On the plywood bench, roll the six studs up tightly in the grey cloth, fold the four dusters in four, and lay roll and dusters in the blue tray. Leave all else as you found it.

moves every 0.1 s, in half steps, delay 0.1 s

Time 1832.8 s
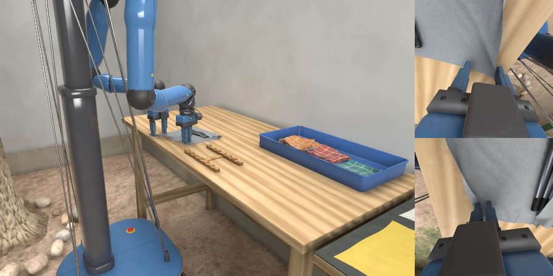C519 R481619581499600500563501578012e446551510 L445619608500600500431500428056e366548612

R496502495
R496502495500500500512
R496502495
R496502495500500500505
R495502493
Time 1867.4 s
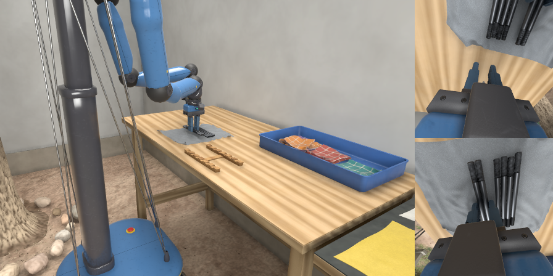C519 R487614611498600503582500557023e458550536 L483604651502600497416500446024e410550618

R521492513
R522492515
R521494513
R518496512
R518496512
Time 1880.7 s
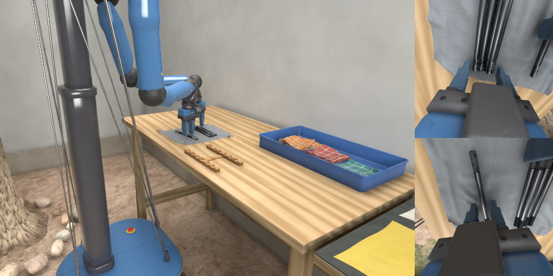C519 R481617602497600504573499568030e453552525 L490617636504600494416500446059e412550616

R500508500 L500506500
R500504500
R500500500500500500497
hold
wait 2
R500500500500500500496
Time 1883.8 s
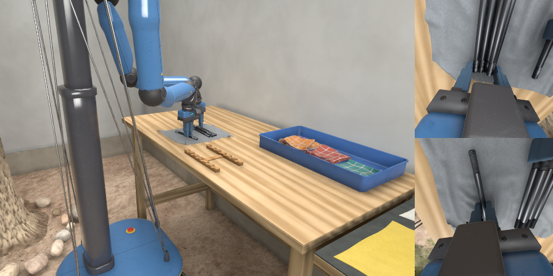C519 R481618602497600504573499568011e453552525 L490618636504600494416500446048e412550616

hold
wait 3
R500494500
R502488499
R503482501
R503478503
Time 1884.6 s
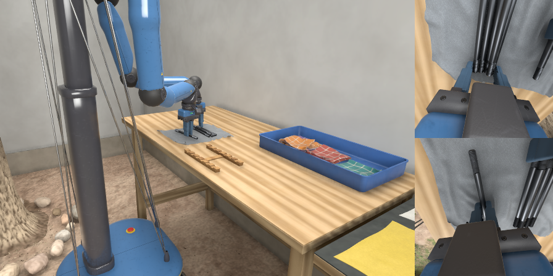C519 R481617602497600504573499568011e453552525 L490618636504600494416500446048e412550616

R503476503
R503478503
R503484503
R506490504
R510494507
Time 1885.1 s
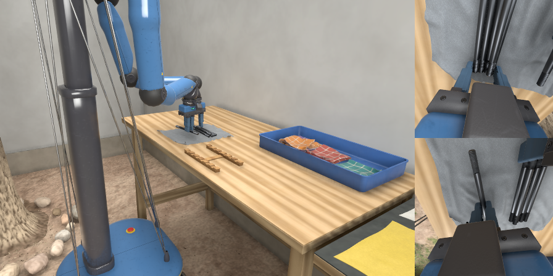C519 R482612603497600504573499568011e454552526 L490618636504600494416500446048e412550616

R513496510500502500500
R519496514500504500500
R524498516500506500500
R529498520500506500500
R532498523502508499500
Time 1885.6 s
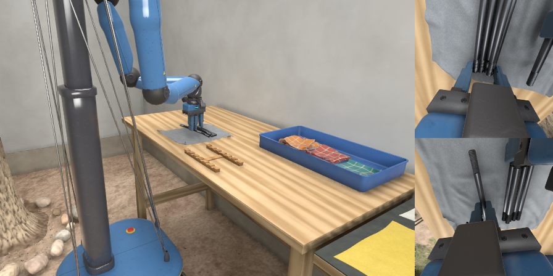C519 R487611606497600504575499566011e456551530 L490618636504600494416500446048e412550616

R534498522500508500500
R535498524500508500500
R535496524500508500500
R534498522500508500500
R537496525502512499500
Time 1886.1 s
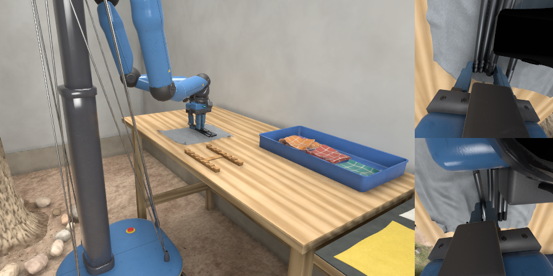C519 R496611612496600503579501562011e461550538 L490618637504600494416501446047e412550616

R537494525503516497494
R531494521503514497492
R526496519503514497491
R522496516504512494490
R521498513504512494490
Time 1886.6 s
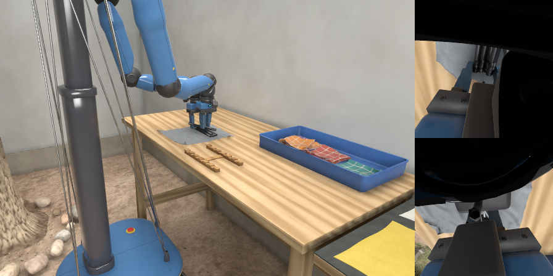C519 R502612616495600503581502558022e465548545 L491618637505600495416501446047e413550616

R520500511503512497490
R518500512503512497490
R516502511
R516502511504512494500
R514502507
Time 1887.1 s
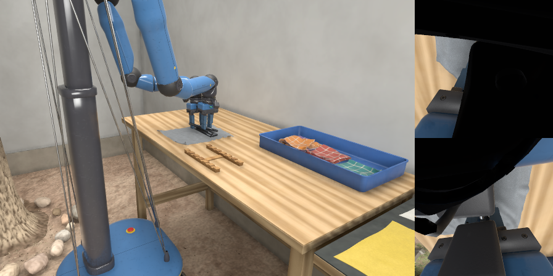C519 R503613617494600503581503558025e467547546 L491618637505600495416501445047e413550616

R511504506
R511508506
R511510506
R511512506
R511512506
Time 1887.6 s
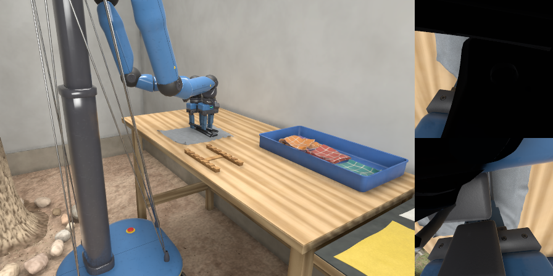C519 R504613617495600504581502558026e467547547 L491618637505600495416501446047e413550616

R510512507
R510514507
hold
hold
hold
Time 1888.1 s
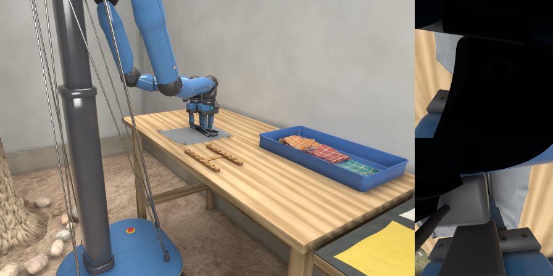C519 R504614618495600504581501558027e467547547 L491618637505600495416501446048e413550616

R509508505
R507506506501510497490
R507506506501510497490
R507506506503510497490
hold
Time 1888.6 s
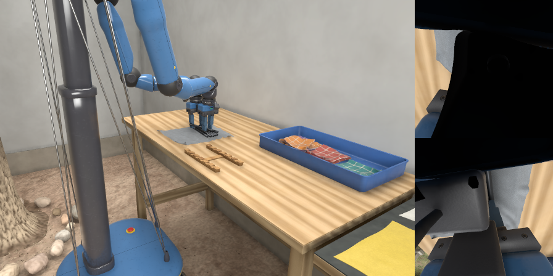C519 R504615617496600504582501558025e467547547 L491617637505600494416501446048e412550616

hold
hold
R507500506
R507492506
R508486508502510499500
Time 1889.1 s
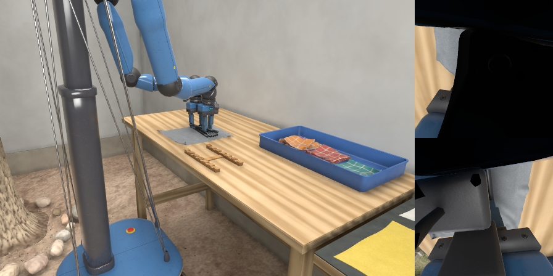C519 R504615617497600504582501558025e467547546 L491617637505600494416501446048e412550616

R508484508502510499510
R507486506504510498505
R505490502504510498520
R500498491
R497502484502504499524
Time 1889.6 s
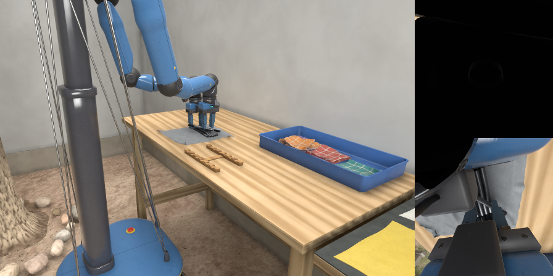C519 R505612618497600504583500555035e467547546 L490618636504600494416500446049e412550616

R497500484
R495500485500500500530
R496502486
R499502492
R500504496
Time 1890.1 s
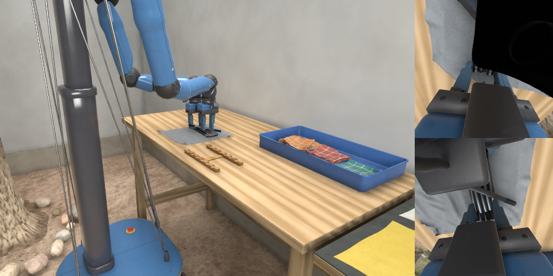C519 R504612613497600505584500554046e465548542 L490618636504600494416500446049e412550616

R499508498
R499512498
R500514500 L500500500
R500516500
R498522496
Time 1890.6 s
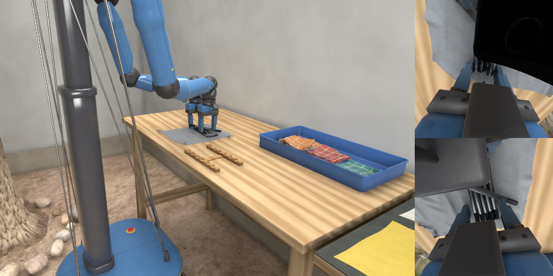C519 R504614614498600506584499554065e465548542 L490618636504600494416500446049e412550616

R498526495
R498530495
hold
hold
hold
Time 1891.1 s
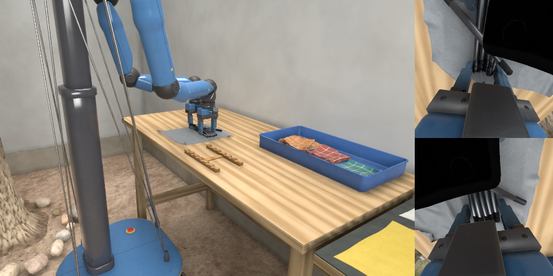C519 R504618613498600506584499554065e465548542 L489618636504600494416500446049e412550616

hold
hold
hold
hold
R498498501
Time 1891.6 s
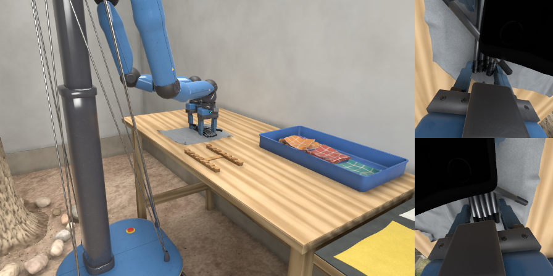C519 R504618613497600505584500554065e465548542 L490618636504600494416500446049e412550616

hold
hold
hold
R500500500500500500496
R502500499
R503500501500500500492
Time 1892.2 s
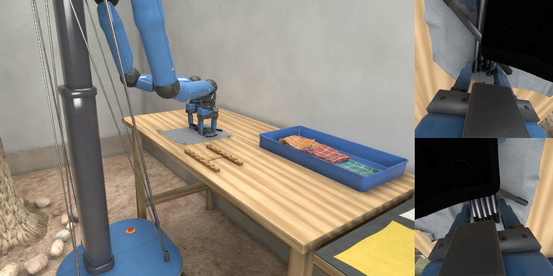C519 R504618613497600505584500554065e465548542 L490618636504600494416500446049e412550616

hold
hold
R500500500500500500496
R503500501
R503500501500500500496
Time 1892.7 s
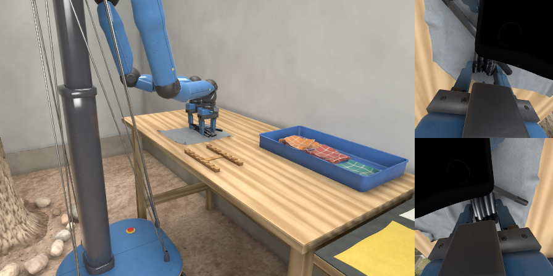C519 R504618613497600505584500554053e465548543 L490618636504600494416500446048e412550616

hold
hold
hold
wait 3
R501500502
hold
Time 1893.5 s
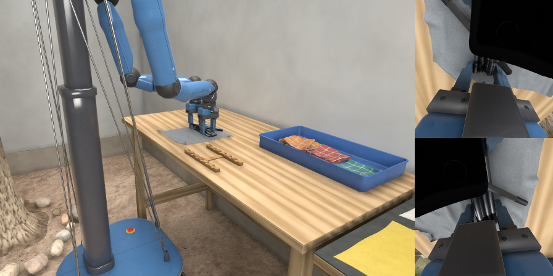C519 R504618613497600505584500554049e465548543 L490618636504600494416500446048e412550616

hold
R503500501500500500503 L500500500500500500503
hold
R500500500499500498505 L500500500500500500505
hold
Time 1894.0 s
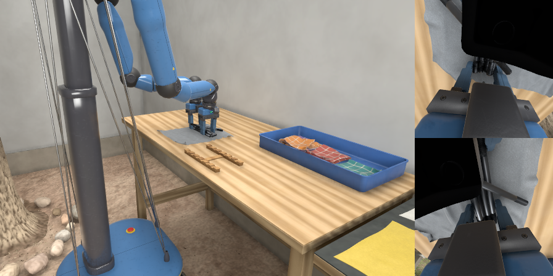C519 R505618614497600504584500554049e466548543 L490618636504600494416500446048e412550616

hold
hold
R500498500
R500496500 L499498503
R500492500 L496496506
R499484498 L491494510
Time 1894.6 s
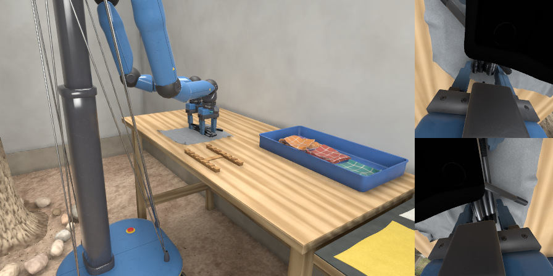C519 R505618614497600504584500554054e466548543 L490618636504600494416500446053e412550616

R499476498 L488492516
R501470497 L486490519
R501468497 L486490519
R500472500 L487490521
R500476500 L489490520500500500497
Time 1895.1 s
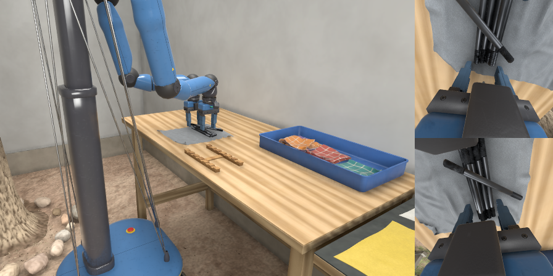C519 R505611613498600504584500554054e465548542 L487616641504600494416500446053e410550616

R500484500 L491490519
R500492500 L493488523503500501500
R501496502501496502500 L495488524503500501497
R502498504501490502496 L497486528501500502493
R503500507501482502500 L498486529501500502500
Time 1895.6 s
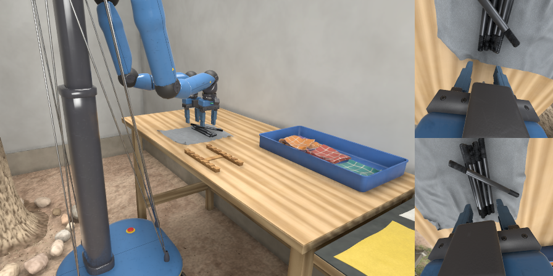C519 R505608613497600505583500555054e465548543 L484613647504600495416500446048e409550617

R502500510501478502493 L499486529503500501496
R501500513500474504500 L502486530
R501500513500472504496 L502486530503500503495
R502498514502468504500 L502486530503500503500
R503498516502466505495 L503486527503498501496
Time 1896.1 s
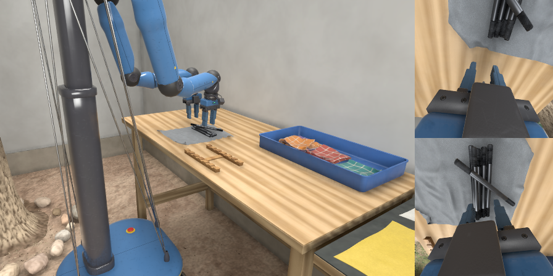C519 R506608616493600504569502572043e468547546 L484609655502600497416500446034e412550620

R503500516502464505500 L503486527503498501500
R504500518502464505496 L502488525503500503496
R504500518502464505500 L503490523
R503498516504464505496 L504490520
R503498516504466505500 L503492516503500501500
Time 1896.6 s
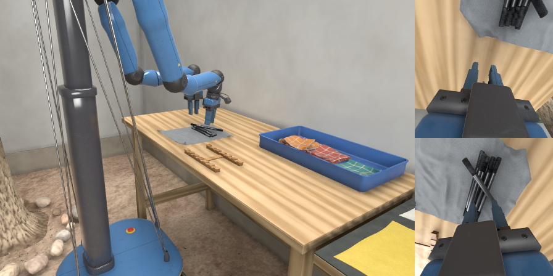C519 R507608621487599502541503591034e472544552 L485606662501600499416500446026e416548623

R502500514504470505500 L501494513
R502500514504472505500 L501496508
R500500511503476503496 L501498502500500500497
R502498510503480503500 L500498500
R500500509503486503500
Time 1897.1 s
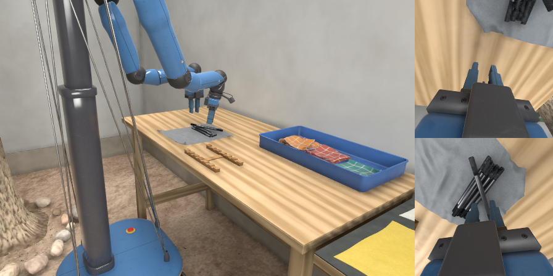C519 R507608625482598501513501599026e475541557 L486605665500600500416500446026e417548624

R500500504501492502500
R499502503500496500500
R499506503
R498510501
R496514502
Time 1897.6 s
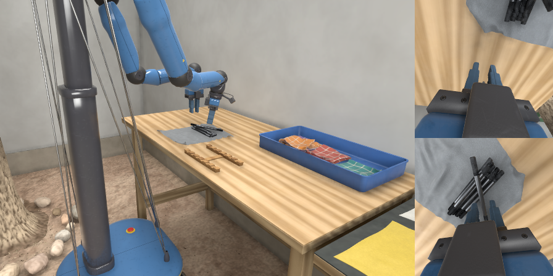C519 R507609626481598501505500600026e476539559 L486604665500600500416500446023e417548624

R496518500
R497520499
R497518499
R497514499
R497510499
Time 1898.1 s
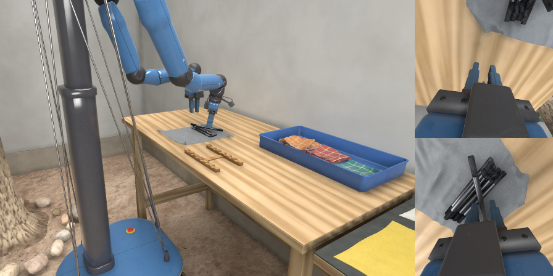C519 R506613627481598501505500600026e476539560 L486604665500600500416500446023e417548624

R497506499
hold
hold
R501500497500500500496
R500500496500500500492
R499498494
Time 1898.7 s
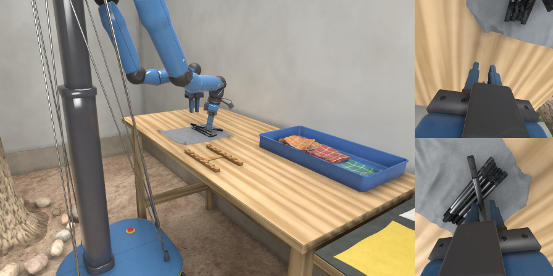C519 R506615626481598501505500600026e476539560 L486604665500600500416500446023e417548624

hold
hold
R499500498500500500496
hold
R500500500
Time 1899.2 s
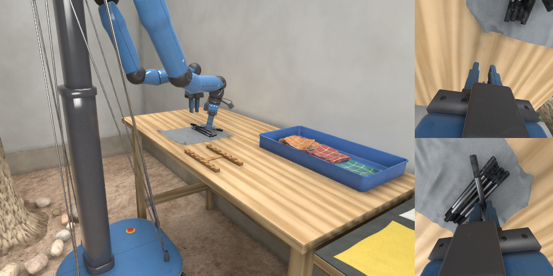C519 R506615625481598501505500600014e476540559 L486604665500600500416500446023e417548624

R500500500500500500486
hold
R500498500
hold
hold
